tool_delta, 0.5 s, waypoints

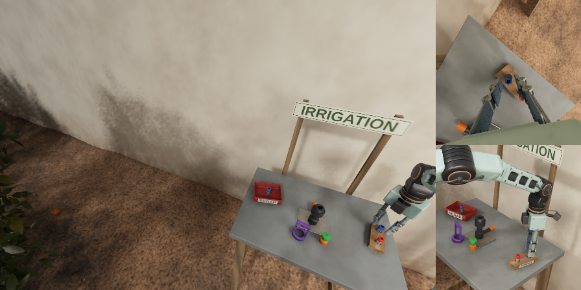R 660 714 408, 1 100 -1, 48 -1 -88, 35. Base. Camera 1555, 0 61 79, 100 0 0

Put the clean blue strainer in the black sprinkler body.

R500501501500500500477
